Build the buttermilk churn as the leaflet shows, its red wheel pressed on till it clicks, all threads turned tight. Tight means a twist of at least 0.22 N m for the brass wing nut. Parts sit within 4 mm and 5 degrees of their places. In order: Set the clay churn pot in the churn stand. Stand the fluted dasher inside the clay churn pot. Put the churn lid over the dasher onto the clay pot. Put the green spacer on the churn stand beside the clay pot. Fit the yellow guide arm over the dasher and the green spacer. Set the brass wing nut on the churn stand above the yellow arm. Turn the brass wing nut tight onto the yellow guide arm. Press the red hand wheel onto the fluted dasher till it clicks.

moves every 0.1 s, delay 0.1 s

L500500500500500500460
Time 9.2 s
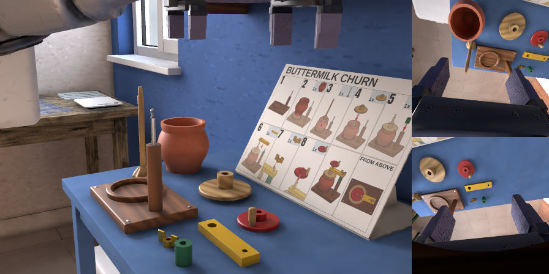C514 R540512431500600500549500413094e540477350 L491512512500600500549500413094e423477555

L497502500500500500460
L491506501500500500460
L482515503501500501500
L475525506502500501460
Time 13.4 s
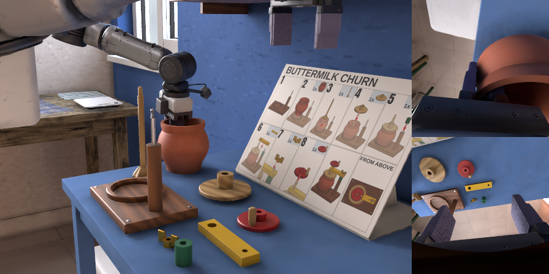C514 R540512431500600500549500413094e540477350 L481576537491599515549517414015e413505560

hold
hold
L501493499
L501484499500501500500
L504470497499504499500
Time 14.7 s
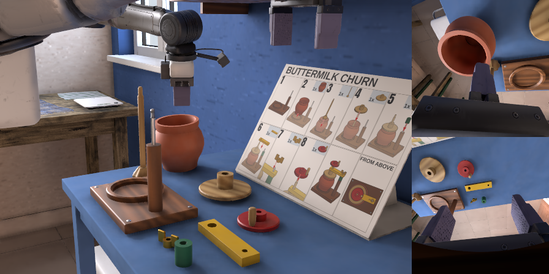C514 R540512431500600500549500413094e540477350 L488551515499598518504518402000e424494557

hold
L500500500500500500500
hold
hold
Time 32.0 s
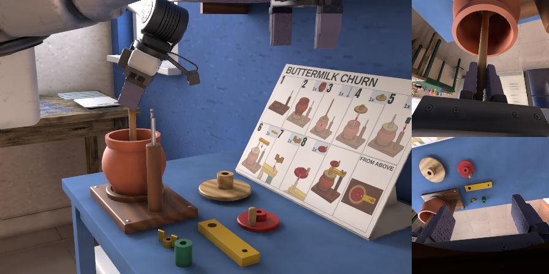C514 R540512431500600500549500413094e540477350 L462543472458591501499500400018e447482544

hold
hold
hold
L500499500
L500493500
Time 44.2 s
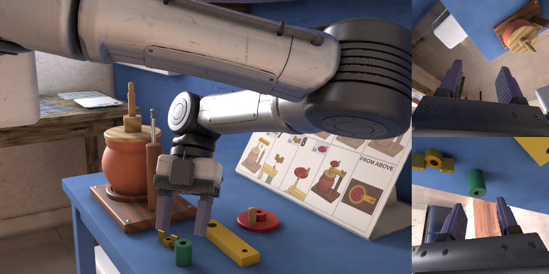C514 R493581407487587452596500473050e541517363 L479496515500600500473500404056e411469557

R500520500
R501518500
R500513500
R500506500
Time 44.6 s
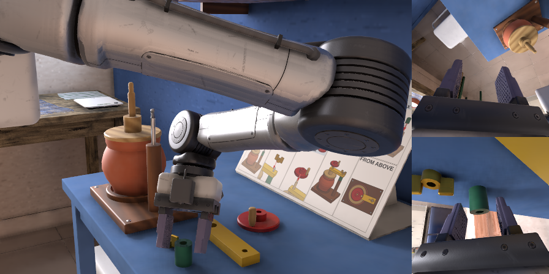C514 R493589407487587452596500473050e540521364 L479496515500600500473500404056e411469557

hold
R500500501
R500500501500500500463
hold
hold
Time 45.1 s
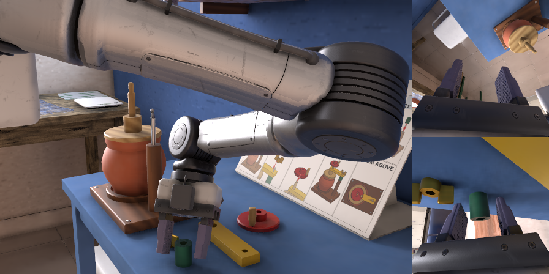C514 R492590407487587452596500473050e539522364 L479496515500600500473500404056e411469557

hold
hold
hold
hold
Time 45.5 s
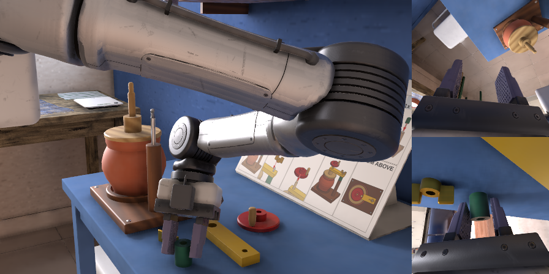C514 R492590407487587452596500473029e539522364 L479496515500600500473500404056e411469557

hold
hold
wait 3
R500493500
R500484500e503489501
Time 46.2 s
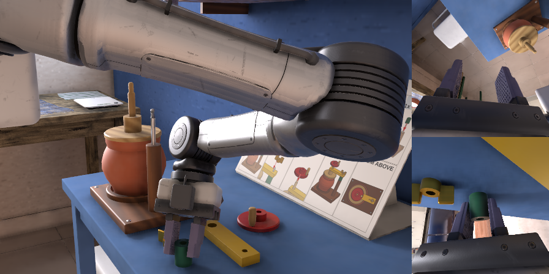C514 R492590407487587452596500473026e539522364 L479496515500600500473500404056e411469557

R498473504e505483504
R497463509
R494457516
R492457521
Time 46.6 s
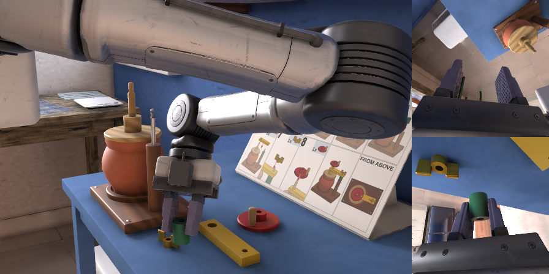C514 R492579409487587452596500473026e541516366 L479496515500600500473500404056e411469557

R491457524
R490458526
R489460528
R489461530
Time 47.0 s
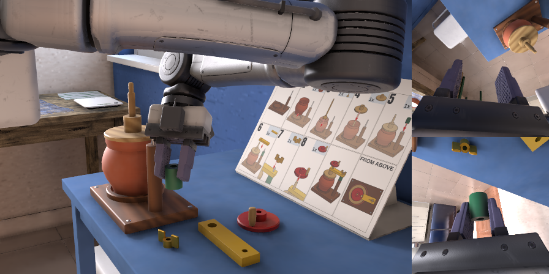C514 R488560419487587452596500474026e542507376 L479496515500600500473500404056e411469557

R488462531
R488463532e493466535 Le500501500
R487465533e490459535
R487468533e488469533
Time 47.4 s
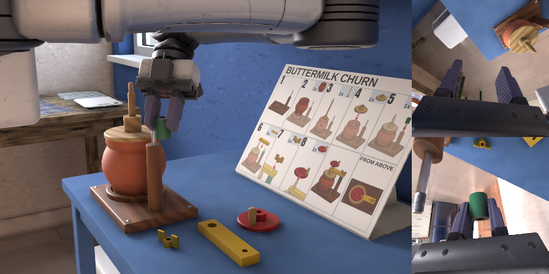C514 R483543432487587452596500474026e540495391 L479496515500600500473500404056e411469557

R488478531e488483529
R490489526
R494499515
R498506505
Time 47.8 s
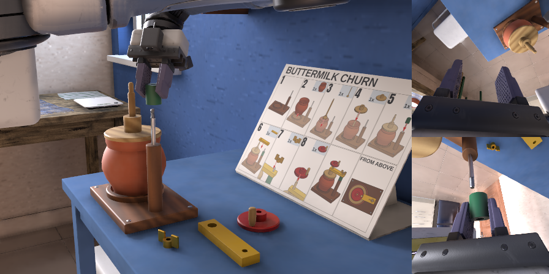C514 R478533446487587452596500473026e535486405 L479496515500600500473500404056e411469557

hold
hold
hold
R500502500
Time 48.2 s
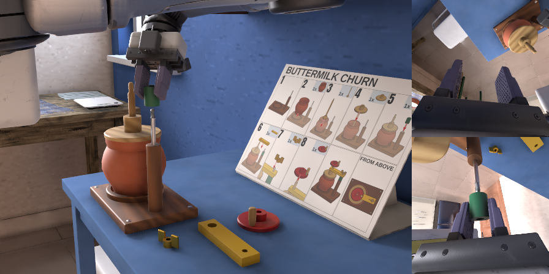C514 R477534447487587452596500473026e534487406 L479496515500600500473500404056e411469557

R501504500
R500509500
R500515500
R500524500
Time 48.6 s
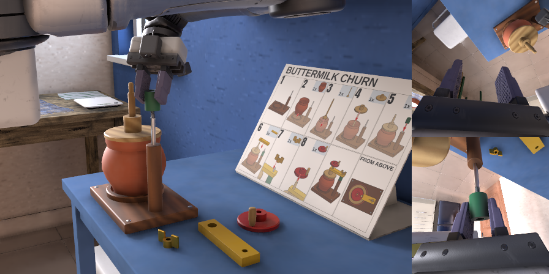C514 R477537447487587452596500473026e534488406 L479496515500600500473500404056e411469557

R500530500
R500529500
R500525500
R500516500
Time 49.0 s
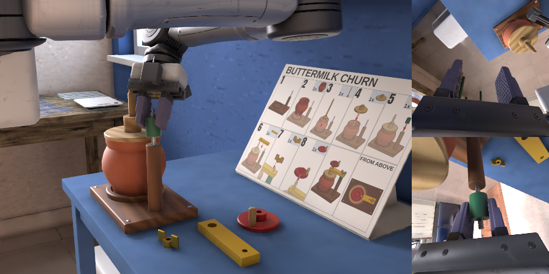C514 R477550447487587452596500473026e534496407 L479496515500600500473500404056e411469557

R500508500
R500503501
hold
hold
R500501500500500500524
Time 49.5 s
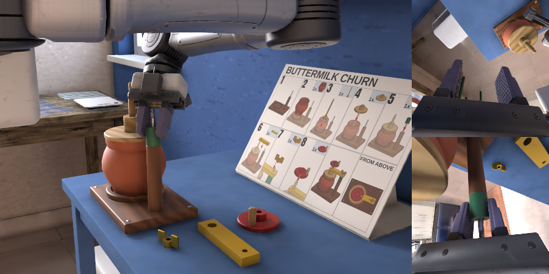C514 R477553447487587452596500474026e534498407 L479496515500600500473500404056e411469557

hold
hold
hold
R500500500
hold
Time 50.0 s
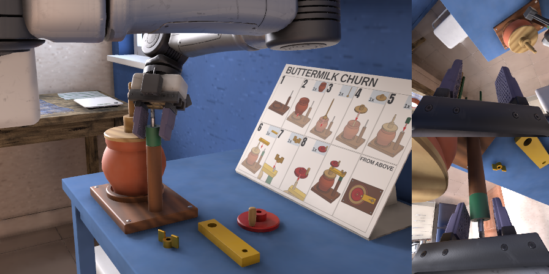C514 R477553447487587452596500474044e534499407 L479496515500600500473500404056e411469557

hold
hold
R500499500
R500493500
R500485499
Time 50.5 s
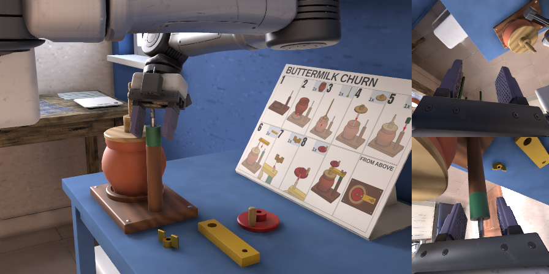C514 R477553447487587452596500474050e534498407 L479496515500600500473500404056e411469557

R501477494501499500500
R502474486502497500497
R506486473503495499500
R511503462505492499500
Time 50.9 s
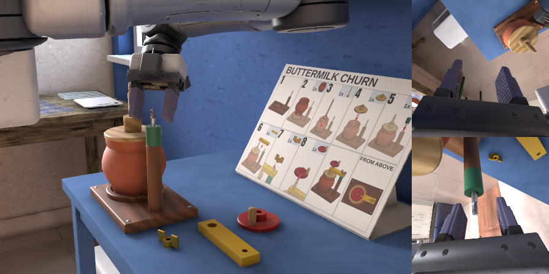C514 R478543443489588454597500477050e536493404 L479496516500600500473500404056e411469557

R517517459508488499500e514505457
R522526461510484499500e513509453
R527530468513480500500
R530533474515477500500
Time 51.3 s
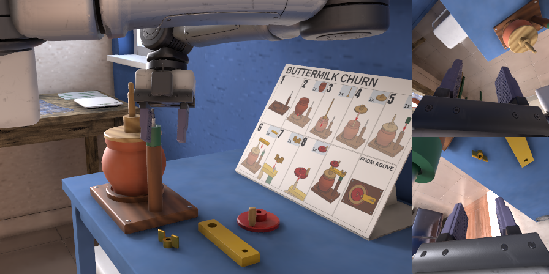C514 R486551426498594465600501497047e541494386 L479496515500600500473500404056e411469557

R532536479516476501500
R534536483515477503500
R536537488513480504500
R537538492511483503500
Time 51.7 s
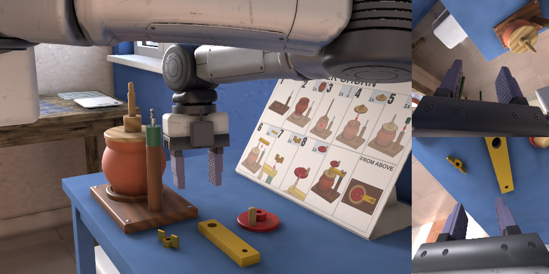C514 R501567417503599488595501532047e543503359 L479496515500600500473500404056e411469557

R534537496508487503500
R529535499505491502500
R519527501503495501500
R509518501e500504499
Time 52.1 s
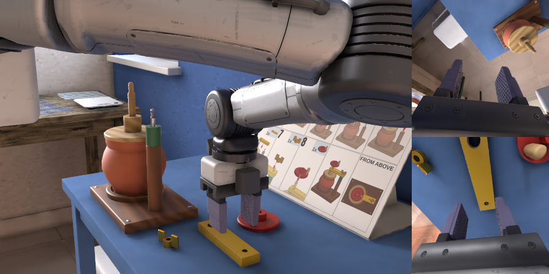C514 R514583415500600499588501548047e539509343 L479496515500600500473500404056e411469557

R502508501501500500500
hold
hold
R500500500
R500501500
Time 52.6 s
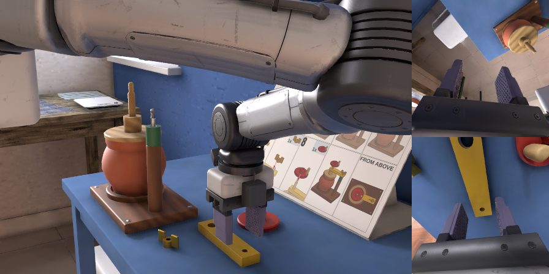C514 R516586416500600500588500548047e539510343 L479496515500600500473500404056e411469557

R500504500
R500508501
R499512501
R499515500
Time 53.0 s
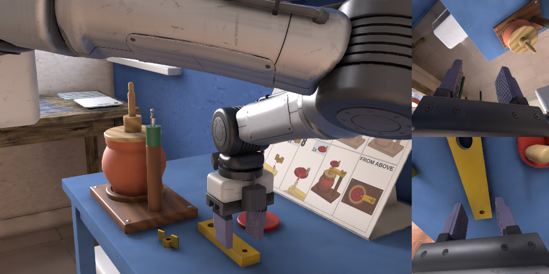C514 R515589416500600500588500548047e539511344 L479496515500600500473500404056e411469557

R500514500
R500510500
R500505500
hold
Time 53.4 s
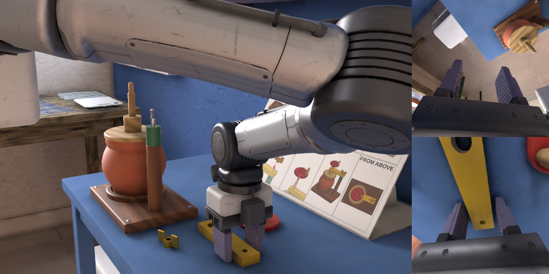C514 R515594416500600500588500548047e539515345 L479496515500600500473500404056e411469557

hold
R500500500500500500471
hold
hold
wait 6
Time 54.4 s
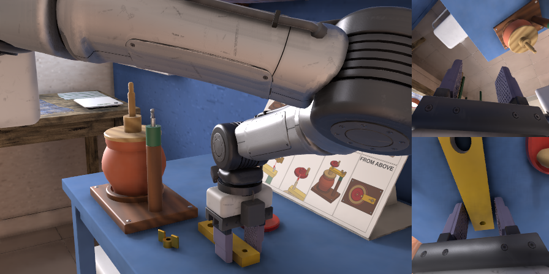C514 R515594416500600500588500548041e539515345 L479496515500600500473500404056e411469557

hold
hold
hold
R500493500
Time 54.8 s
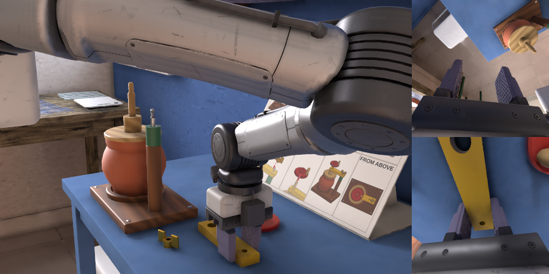C514 R515594416500600500588500548033e539515345 L479496515500600500473500404056e411469557

R500484502
R500472511
R498463520
R495458527e508478524
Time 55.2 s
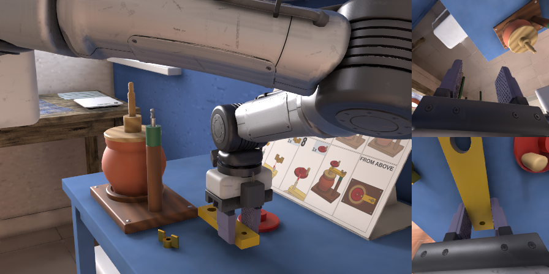C514 R515585419500600500588500548033e539512345 L479496515500600500473500404056e411469557

R492456530500499500500
R489455531
R486456531
R483457530
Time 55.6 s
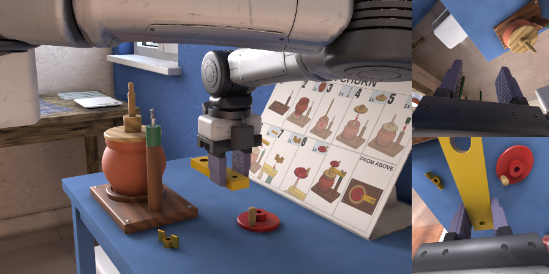C514 R511566432500600500587500549033e543502357 L479496515500600500473500404056e411469557

R480457528
R477457525500499500500e499474533
R474458524e497472534 Le500498499
R471459522e495474534
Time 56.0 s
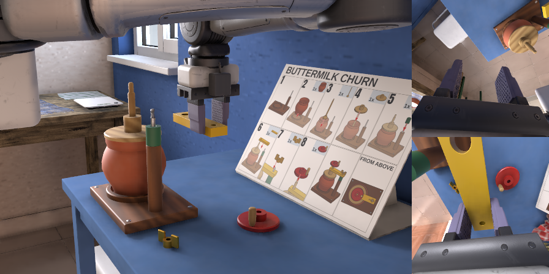C514 R502547444501600500587500550033e543492372 L479496515500600500473500404056e411470557

R468460520e492475535
R463465516e491476533
R461470512e488478534
R463482508e489484530
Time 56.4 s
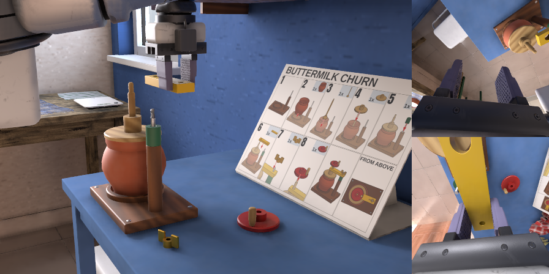C514 R487530452501600500587500550033e540480388 L479496515500600500473500404056e411469557

R468495505500499501500
R481505502
R493508500
R500506499 L500500500
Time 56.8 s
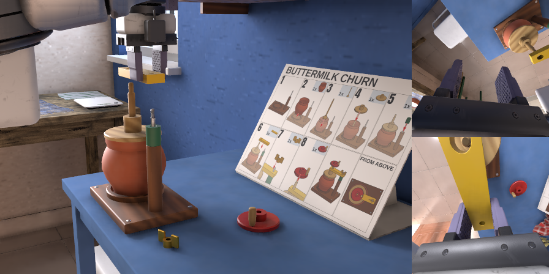C514 R475528454500600500586500550033e536476399 L479496515500600500473500404056e411469557

hold
hold
hold
R500503500
R500506500
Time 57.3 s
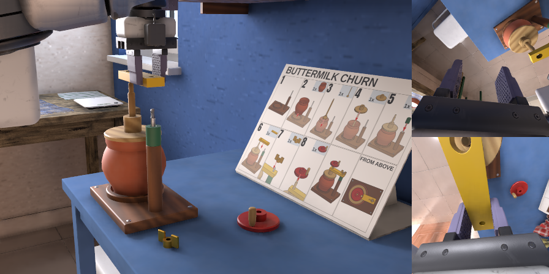C514 R476529454500600500586500550033e536478399 L479496516500600500473500404056e411469557

R500512501
R500517501
R500519500
R500519499
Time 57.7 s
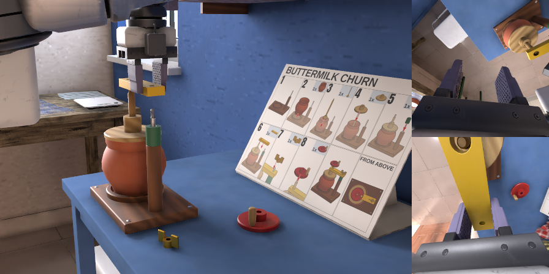C514 R476534454500600500586500550033e536481399 L479496516500600500473500404056e411469557

R500517500
R500516500
R500516500
R500515500
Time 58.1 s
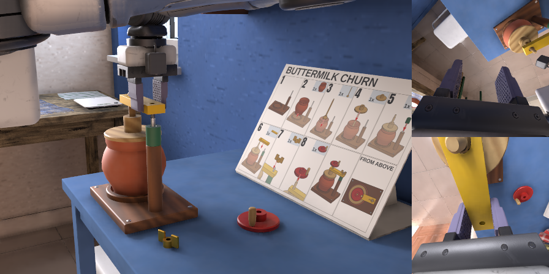C514 R476542454500600500586500550033e537486400 L479496516500600500473500404056e411469557

R500512500
R500508500
R500504500
hold
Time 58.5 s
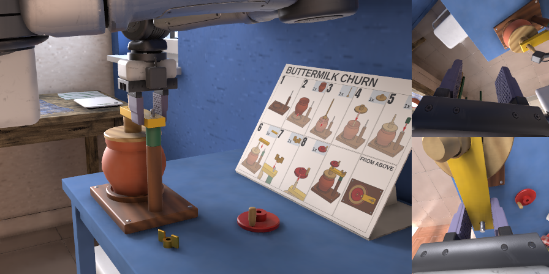C514 R476548454500600500586500550033e537490401 L479496516500600500473500404056e411469557

hold
R500501500500500500514
hold
hold
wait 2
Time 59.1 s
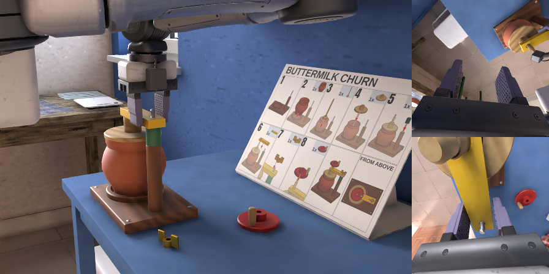C514 R476548454500600500586500550044e537490401 L479496516500600500473500404056e411469557

hold
R500496500
R500489500
R504481500500501500500
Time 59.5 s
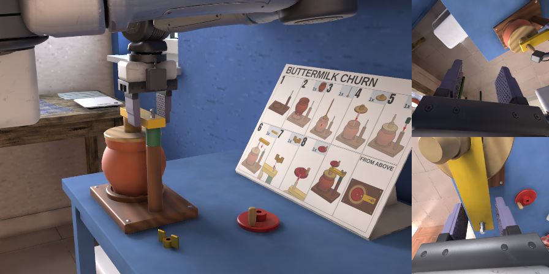C514 R476548454500600500586500550047e537490401 L479496516500600500473500404056e411469557

R511473500499503499500
R524475500497507498511e502479486
R538486499495510498500e504485480
R545500495493514497500
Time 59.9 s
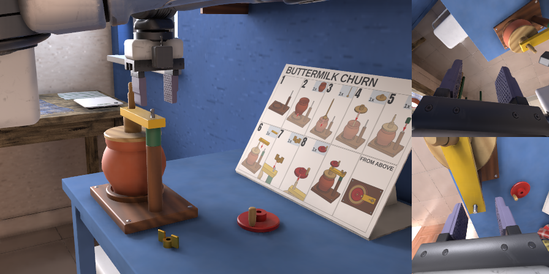C514 R481538454501600498589500546047e537482397 L479496516500600500473500404056e411469557

R546513490491519497500
R540524485488524497500
R529531479486528497500
R516535474485530498500
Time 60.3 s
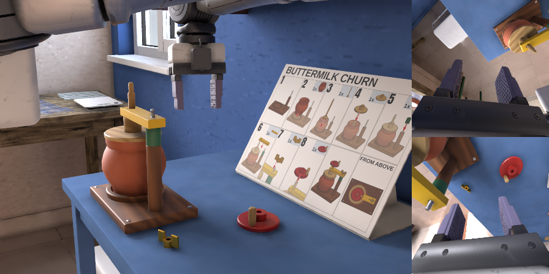C514 R500542450502599483598501519058e540484388 L479496515500600500473500404056e411469557

R502537472484530501500
R491538471485529502500
R482537470486528503500e502524492
R475535471488525505500
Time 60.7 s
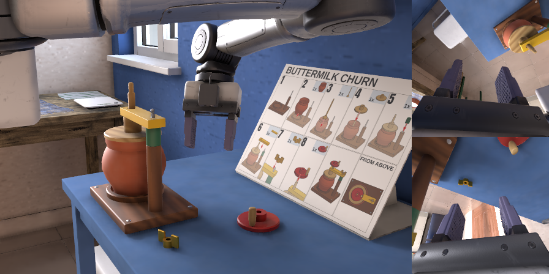C514 R502558438489592462596500473058e542494384 L479496516500600500473500404056e411469557

R471534472490521505500
R470533474493517504500
R471530479496512503500
R478525485497507503500
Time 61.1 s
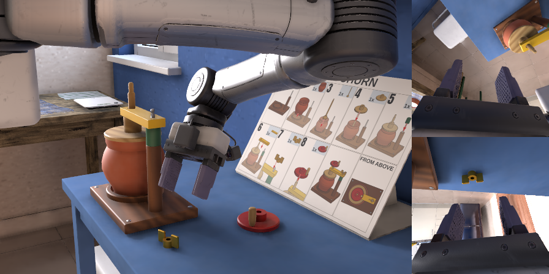C514 R490574425470584455582500443058e542506379 L479496516500600500473500404056e411469557

R488518492498503502500
R496511497
R499504500500501500500
hold
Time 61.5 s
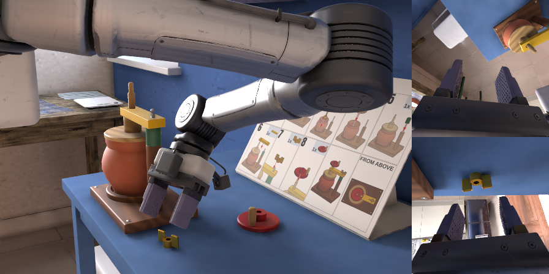C514 R484582421464582455578500438058e541513378 L479496516500600500473500404056e411469557

hold
R501504500
R501509500
R500515500
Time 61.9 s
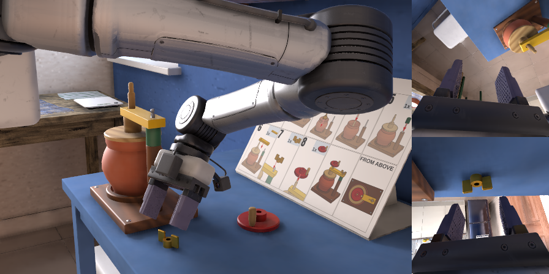C514 R484583421464582455578500437058e541513378 L479496516500600500473500404056e411469557

R500518500
R500515500e498506504
R500511500
R500506500
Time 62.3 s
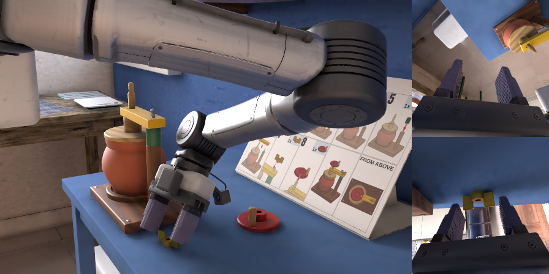C514 R484590421464582455578500437058e540517379 L479496516500600500473500404056e411469557

hold
hold
R500500500501499500473
hold
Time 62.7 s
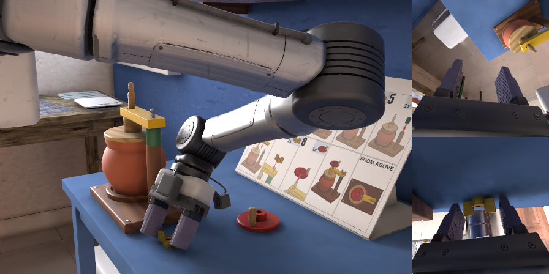C514 R484591421464582455578500437058e540518379 L479496516500600500473500404056e411469557

R500500500500500500500
hold
hold
hold
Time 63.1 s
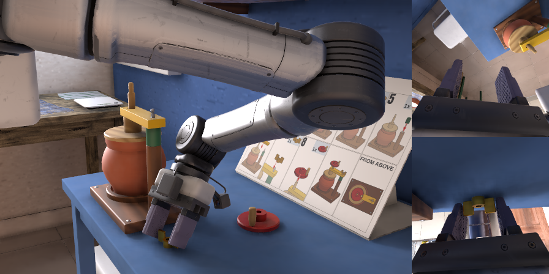C514 R484591421464582455578500438046e540518379 L479496516500600500473500404056e411469557

hold
hold
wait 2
R500492500
R500483500
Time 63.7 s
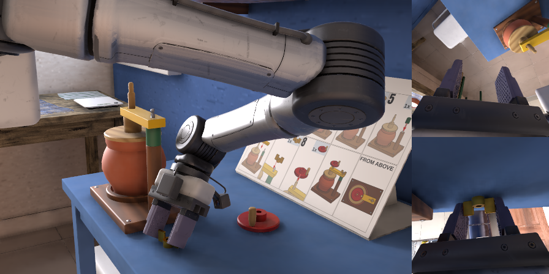C514 R484591421464582455578500438045e540518379 L479496516500600500473500404056e411469557

R502471502
R504460504500501500500
R506453506500502500500
R508451509500502500500
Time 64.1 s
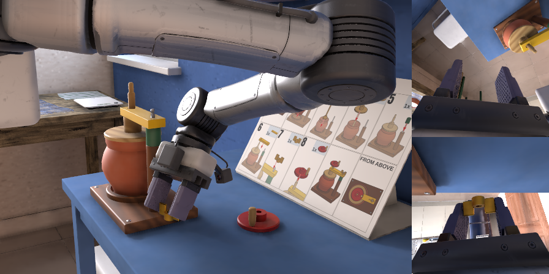C514 R485577422464582456578500437045e541511378 L479496516500600500473500404056e411469557

R510451513499502500500e503468501
R510452517499503500500e501469505
R509453521500504500500e500471506 Le499498500
R507455523500504500500e499473508
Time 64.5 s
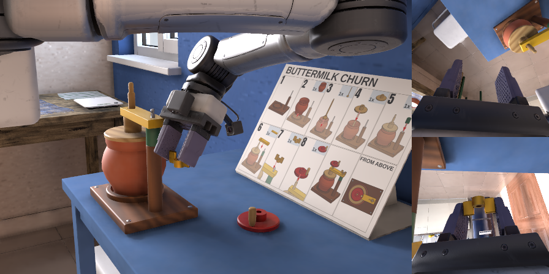C514 R489555428462582457575500434045e543497377 L479496516500600500473500404056e411469557

R502457526500503501500e497475514
R495459529500503500500
R483467528
R473476526500502500500
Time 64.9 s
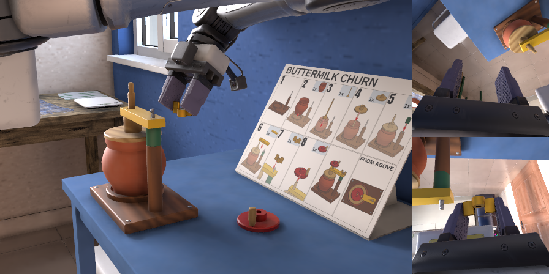C514 R489536440460582459571500430045e541486384 L479496516500600500473500404056e411469557

R469490520
R471503512
R482509505
R493509501
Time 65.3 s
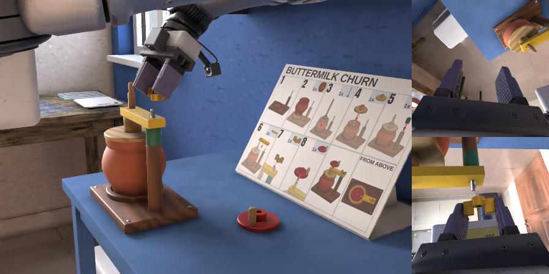C514 R476534447460582459571500429045e538483396 L479496516500600500473500404056e411469557

R499506500
hold
hold
hold
R500501500
